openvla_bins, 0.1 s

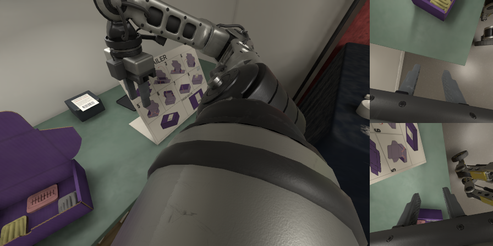R -122 -66 406, 0 70 72, 79 44 -43, 43. L -579 289 91, 3 49 87, 78 54 -33, 43. Base. Head -69 46. Camera 512, 0 -70 -72

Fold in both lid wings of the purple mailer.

128 128 128 128 128 128 101 128 128 128 128 128 128 100 128 128 118 128 128
